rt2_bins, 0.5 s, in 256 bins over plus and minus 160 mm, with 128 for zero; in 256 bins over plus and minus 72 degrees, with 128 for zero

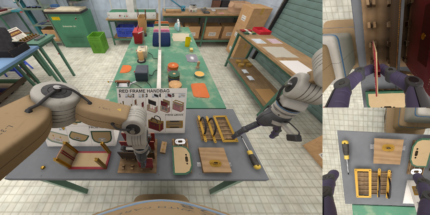R 332 -363 302, 0 0 -100, 0 100 0, 126, tips 0 -74 146, 0 74 147. L 306 78 115, 0 0 -100, 100 0 0, 3, tips 0 11 145, 0 -9 146. Base. Head 0 48. Camera 95 -2 733, 67 0 -74, 0 -100 0

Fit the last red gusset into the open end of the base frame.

0 128 128 128 128 128 128 0 128 128 128 128 128 128 128 128 168 128 128 128 255 128 128 128 128 128 128 128 128 128 128 128
